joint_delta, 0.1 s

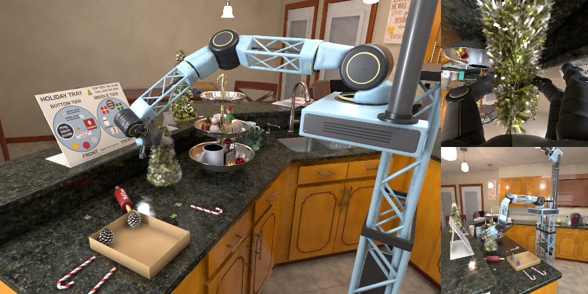R joints 1 83 50 73 77 -99 -123, 832 132 216, 22 -79 -57, 97 26 2, 64, tips 0 -46 176, 30 101 173, 0 41 178, -30 101 174. Torso joints 876. Base. Camera -94 1044 681, 52 -78 -35, -83 -56 1

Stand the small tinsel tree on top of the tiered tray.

R499501500499501499499485t500511498i500496503m500484497r500497501 B500500500
